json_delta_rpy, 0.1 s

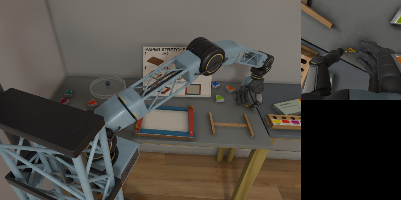R 812 -507 30, 0 0 -100, 64 77 0, 43, tips 0 -34 176, 30 32 178, 0 32 178, -30 32 178. Base. Camera -348 -398 864, 72 31 -62, 40 -92 0

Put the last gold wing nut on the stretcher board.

{"arm": {"position": {"x": 0.4, "y": 0.0, "z": -2.4}}}
